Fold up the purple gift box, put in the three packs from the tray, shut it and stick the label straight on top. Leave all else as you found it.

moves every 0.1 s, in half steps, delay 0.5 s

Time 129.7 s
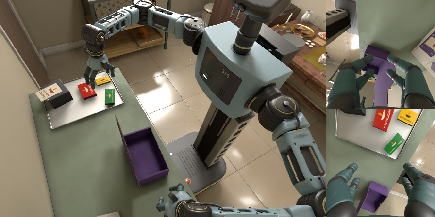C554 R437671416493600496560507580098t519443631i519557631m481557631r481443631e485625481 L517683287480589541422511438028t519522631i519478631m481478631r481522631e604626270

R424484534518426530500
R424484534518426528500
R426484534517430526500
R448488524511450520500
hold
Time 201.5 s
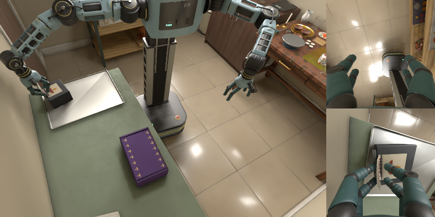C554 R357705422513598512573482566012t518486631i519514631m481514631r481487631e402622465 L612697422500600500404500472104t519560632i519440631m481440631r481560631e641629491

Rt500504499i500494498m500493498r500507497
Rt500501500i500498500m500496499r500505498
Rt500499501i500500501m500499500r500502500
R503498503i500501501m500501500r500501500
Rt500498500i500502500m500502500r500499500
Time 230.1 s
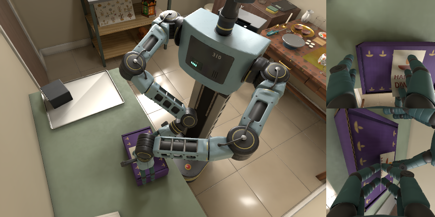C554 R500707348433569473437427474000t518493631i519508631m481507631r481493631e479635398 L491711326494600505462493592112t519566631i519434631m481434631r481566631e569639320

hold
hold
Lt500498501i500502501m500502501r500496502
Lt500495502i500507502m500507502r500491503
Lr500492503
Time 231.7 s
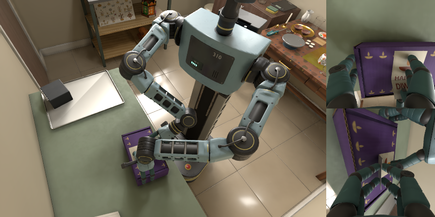C554 R499707348433569473436428474000t518492632i519508631m481507631r481491632e478634399 L491713326493599508463490592111t519566631i519439632m481438632r481567630e570640320

R510500506512500468500t500501499i500497499m500497499r500502499
R517500508510500477500t500501500i500496499r500503500
R521498509507500486500
R521496509504500491500t500499500
Rt500500501i500503501m500503501r500496501 Lt500497502i500502501m500502501r500494503
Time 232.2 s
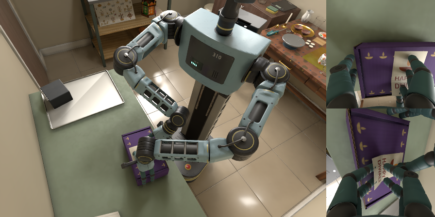C554 R499708348451585480421447468015t518483631i519514631m481514631r481483631e470634404 L491713326493599508463490592112t519567630i519436632m481435632r481568630e570640320

Rr500494502 Lt500492503i500508503m500508502r500487505
Rr500496501 Lt500487504i500515504m500515503r500480506
hold
Lt500491503i500509501m500509501r500485505
Lt500495502i500504500m500505501r500489504
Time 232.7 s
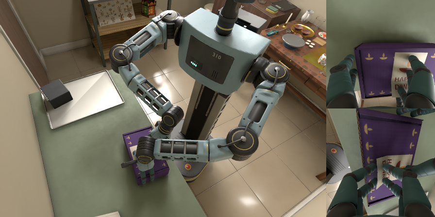C554 R502709349469594487413467464011t518485630i519512630m481512630r481489630e467635407 L491713327493599508464490593112t518568630i519435632m481435632r481570629e570640320

Rr500501500 Lt501497501i500500499m500501500r500492503
R503500503 Lt501497501i500499499m500500499r500493503
R508498506 Lt500497501i500498499m500499499r500493502
R512498507 Lt500498501i500498499m500499499r500494502
R514498507 Li500498499m500498500
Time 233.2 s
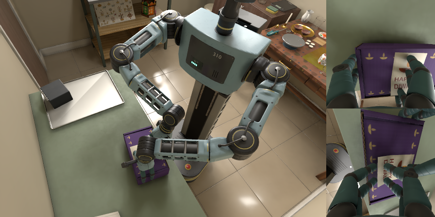C554 R503709349470595488412468464013t518485631i519514631m481514631r481484631e468635407 L491713327493599508463490592106t518564631i519442634m481441633r481567630e570640320

R514498507 Lr500495502
R517498508 Lt500499501i500496500m500496500r500496502
R526496512 Li500496500
R534490520t500494500i500506500m500506500r500494500e509506494
R527462540503500495500t500483500i500518500m500518500r500482500e487494512
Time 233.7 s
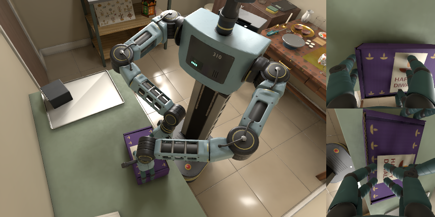C554 R504709350470595488412468464013t518485631i519514631m481514631r481485631e468635407 L491713327493599508463490592109t518566631i519440632m481440632r481569630e570640320

R507434566504500491500t500473500i500529500m500529500r500471500 L501506502i500501500m500501500r500494503
R474424591507502486500t500473500i500529500m500529500r500472500 L500492500t501499500i500499499m500499499r500496502
R445434605506502484500 L503474497t501502498i500495497m500495497r500499500
R419450608508502483500i500510499r500490499 L516460500493500498500t500504497i500492496m500493496r500502498
R403464604508502483500 L533452508493502498500t500505497m500494497
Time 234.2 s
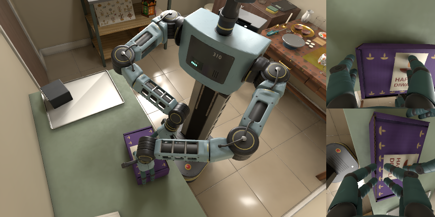C554 R509708352470595488412468464016t518484631i519516631m481516631r481484631e469635406 L491713327493599508463490592112t518567631i519436632m481436632r481570629e570640320

R392474594511502485500 L552462517m500496498
R386480588509502485500 L562484525495502497500
R379484581509504485500 L560512526497502497500
R383488576509504485500 L547534521497504497500
R417492555 L528540513
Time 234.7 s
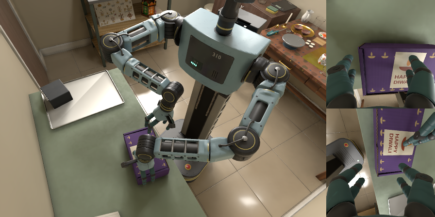C554 R506696367478597490410476464077t518453632i519546632m481546631r481454632e456630421 L492711326493600506463492592112t519568630i519433630m481433630r481568630e570638319

L514534505
R488498509502500499500 L507530502
L504526499
L504516499
L502510501
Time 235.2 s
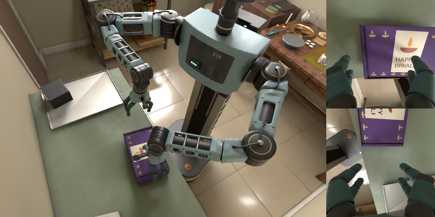C554 R480690388491600496407490465081t518452631i519549631m481549631r481451631e447626456 L503708330495600502464496593112t518572628i519428628m481429628r481572628e579636314

Lt500497502i500504502m500503502r500496502
Lt500493503i500509504m500509504r500491504
Lt500490504i500515505m500515505r500485506
L504500499i500510503m500510503r500487505
L505466495495500497500t500495503i500502501m500502501r500491504
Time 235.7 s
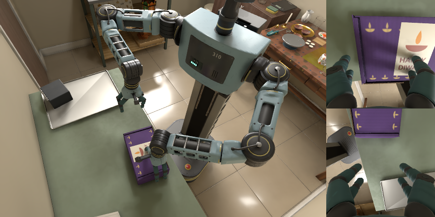C554 R475690392493600498407493465081t518452631i519549631m481549631r481451631e448625463 L505713331495600503465495594112t519573627i519428628m481428628r481573627e580639315

L510426483495500495500t500498501i500496499m500496499r500495502
L517398461495500495500t500501499i500494498m500494498r500500501
L527394439495500495500t500505498i500490496m500490496r500508497
L535404421497500495500t500505498
L538412409
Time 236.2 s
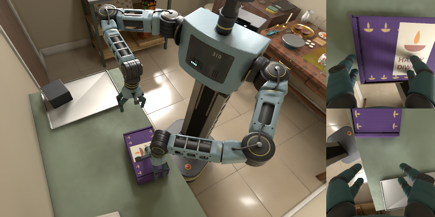C554 R474690392493600498407493465081t518452631i519549631m481549631r481451631e448625463 L504713331494600504465494594112t519569629i519440632m481440632r481569629e580639315

L539416403498498494500
L538422407
L529444437
hold
hold
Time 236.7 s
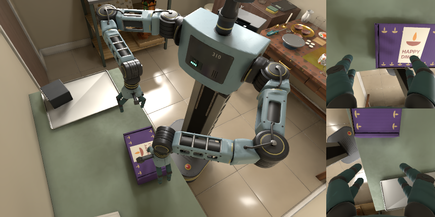C554 R474690392493600498407493465081t518452631i519549631m481549631r481451631e448625463 L508695322497600501465498594112t519571628i519431629m481431629r481569629e585630311

hold
L501500502
hold
hold
R504498501
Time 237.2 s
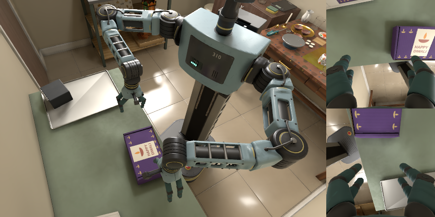C554 R474690392493600498407493465081t518452631i519549631m481549631r481451631e448625463 L514681305499600501464499593112t519572628i519429628m481429628r481572628e591624309

hold
hold
hold
hold
hold
hold
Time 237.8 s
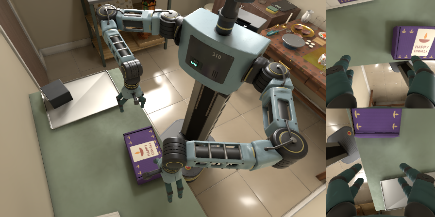C554 R474690392493600498407493465081t518452631i519549631m481549631r481451631e448625463 L514681305500600500464500593112t519572628i519429628m481429628r481572628e591624309

hold
hold
hold
hold
hold
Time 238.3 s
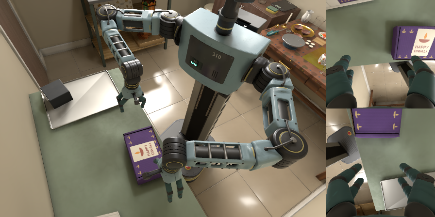C554 R475690392493600498407493465081t518452631i519549631m481549631r481451631e448625463 L514681305500600500464500593112t519572628i519429628m481429628r481572628e591624309

hold
hold
hold
hold
hold
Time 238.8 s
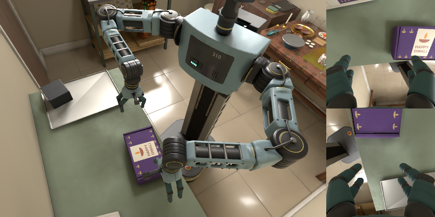C554 R475690392493600498407493465081t518452631i519549631m481549631r481451631e448625463 L514681305500600500464500593112t519572628i519429628m481429628r481572628e591624309

done
